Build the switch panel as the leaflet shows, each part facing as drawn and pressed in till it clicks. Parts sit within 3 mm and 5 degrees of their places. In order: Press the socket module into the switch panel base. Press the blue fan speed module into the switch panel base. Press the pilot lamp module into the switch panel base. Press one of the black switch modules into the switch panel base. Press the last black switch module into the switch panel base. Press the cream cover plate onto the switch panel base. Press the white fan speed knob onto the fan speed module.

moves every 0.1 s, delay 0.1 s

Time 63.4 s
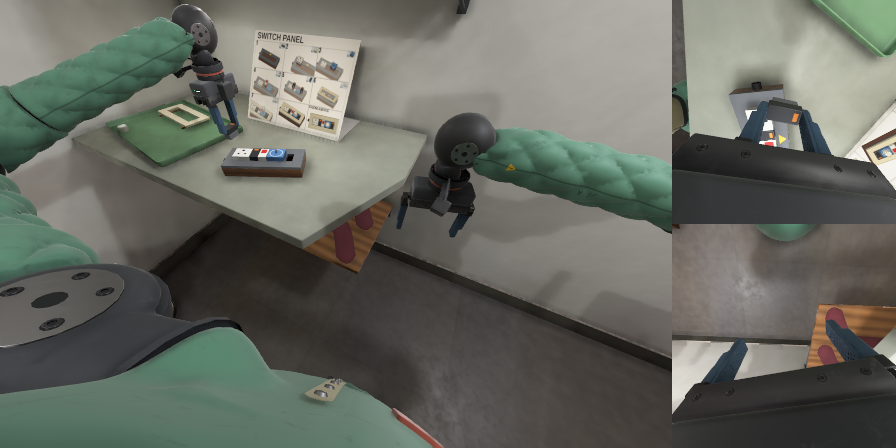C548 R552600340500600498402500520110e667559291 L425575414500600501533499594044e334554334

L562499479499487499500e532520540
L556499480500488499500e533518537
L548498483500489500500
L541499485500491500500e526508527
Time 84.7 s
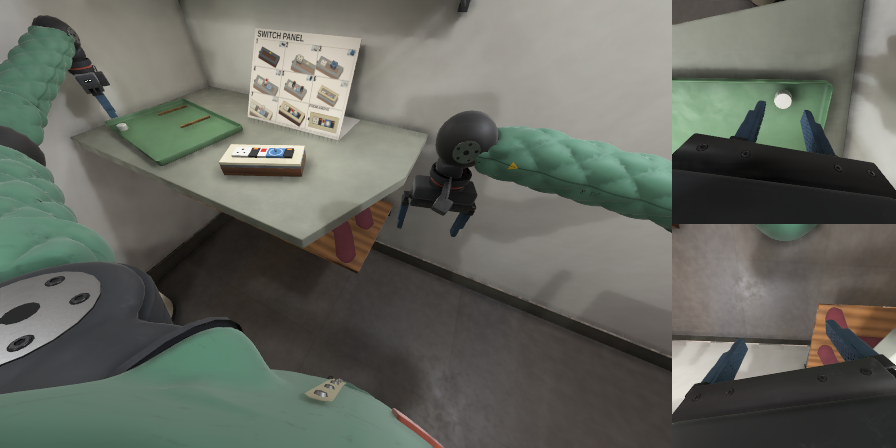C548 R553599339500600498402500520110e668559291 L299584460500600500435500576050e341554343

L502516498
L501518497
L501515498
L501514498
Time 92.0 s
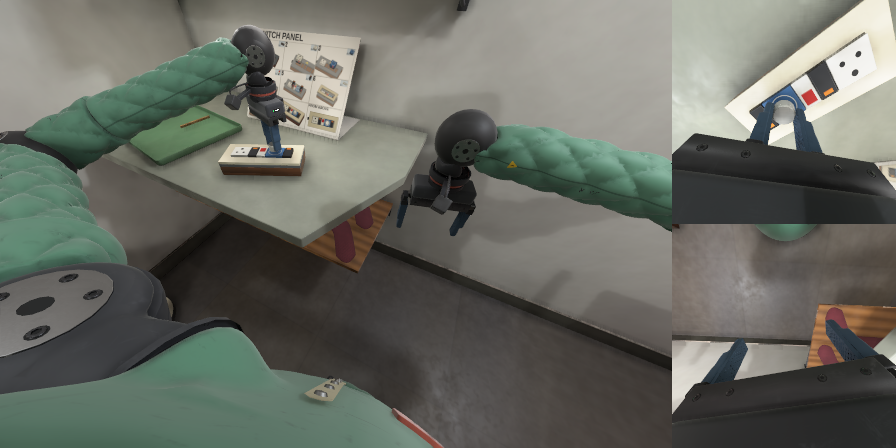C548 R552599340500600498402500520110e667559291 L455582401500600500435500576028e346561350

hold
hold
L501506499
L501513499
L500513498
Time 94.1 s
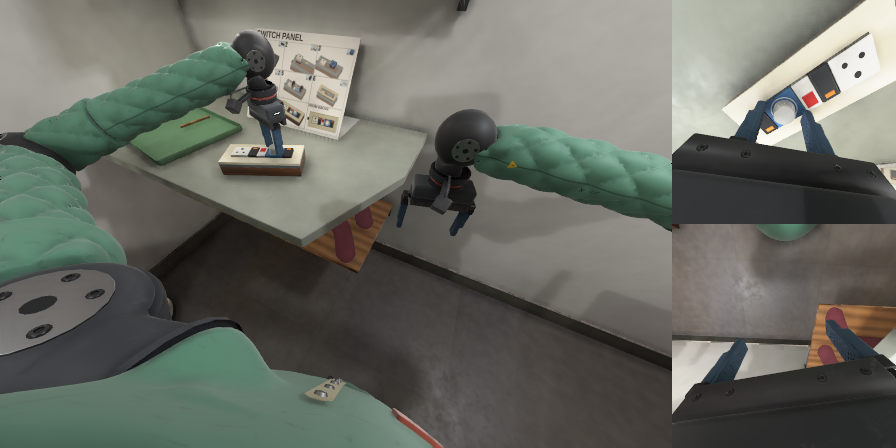C548 R552599340500600498402500520110e667559291 L455583401500600500435500576050e346562349

L505462480
L508467466
L509473456
L510477453e504492504
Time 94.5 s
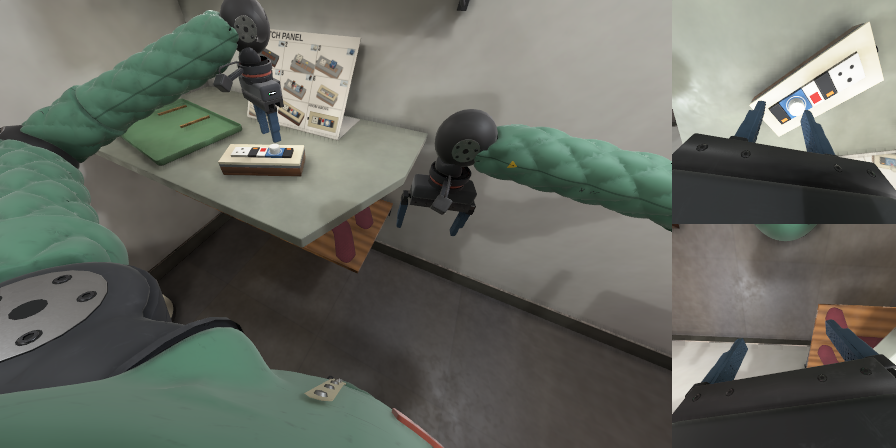C548 R552599339500600498402500520110e667559291 L458569391500600501435499576050e347559351

L509481457
L508484463499500500500
L505491478
L503496492
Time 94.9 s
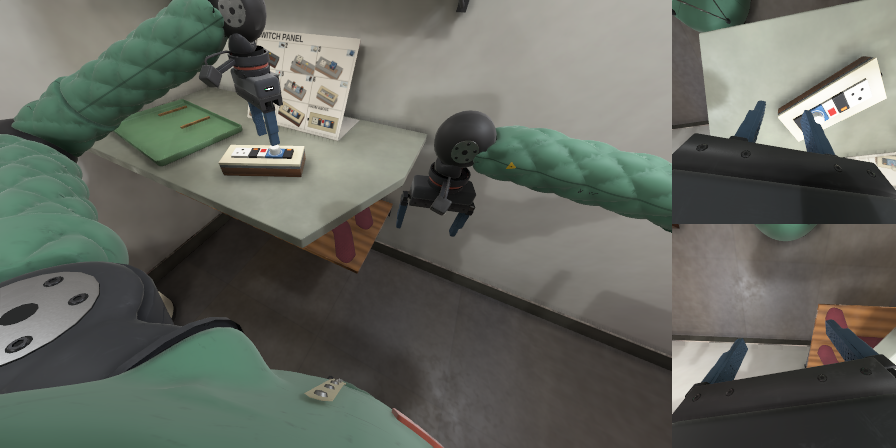C548 R552599340500600498402500520110e667559291 L461562375500600501435499576050e348557352

hold
hold
hold
hold
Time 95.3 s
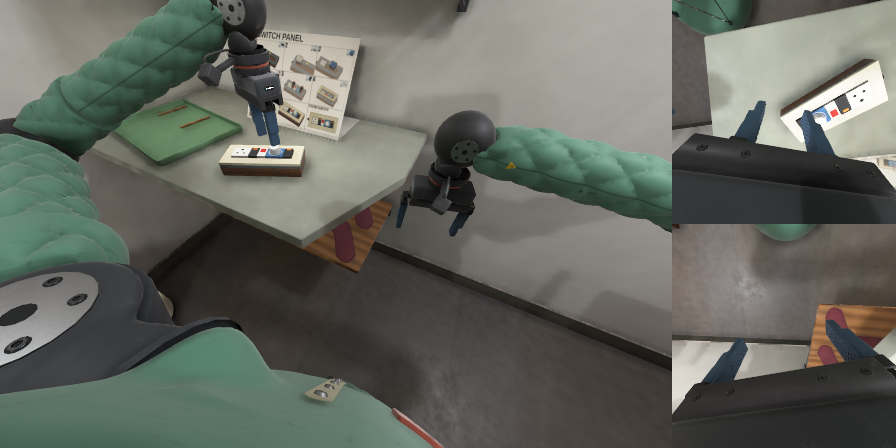C548 R552599340500600498402500520110e667559291 L461562374500600500435500576050e348557353

hold
hold
hold
hold
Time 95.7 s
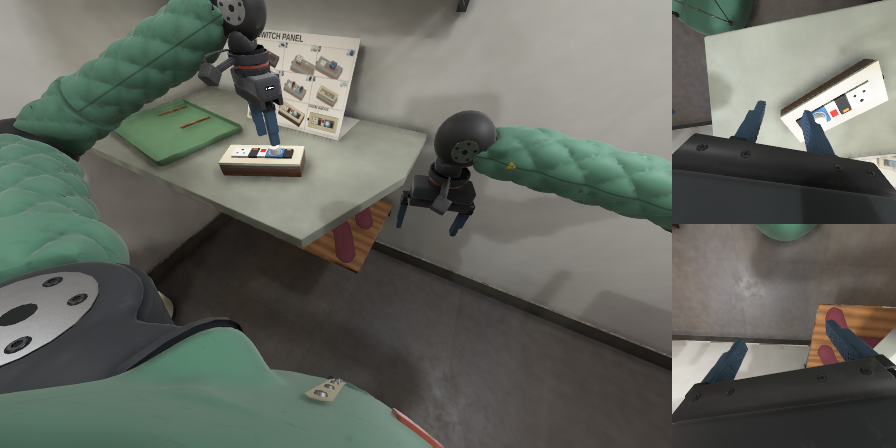C548 R552599340500600498402500520110e667559291 L461562374500600500435500576050e348557353

hold
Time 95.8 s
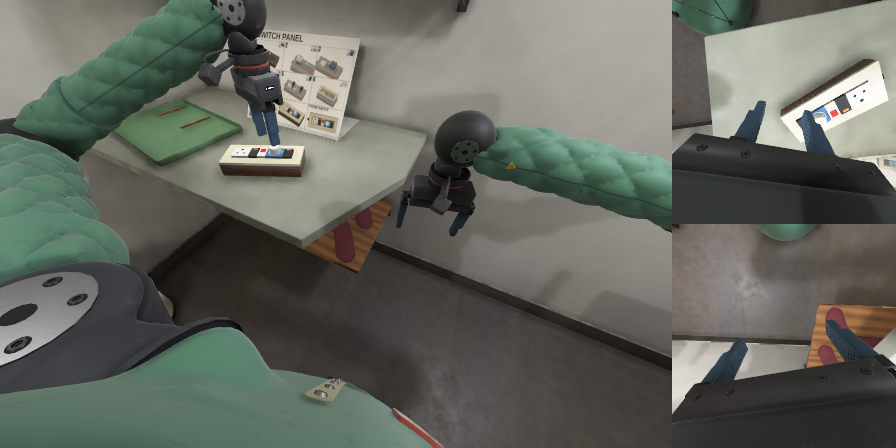C548 R552599340500600498402500520110e667559291 L461562374500600500435500576050e348557353

hold
hold
hold
hold
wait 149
done
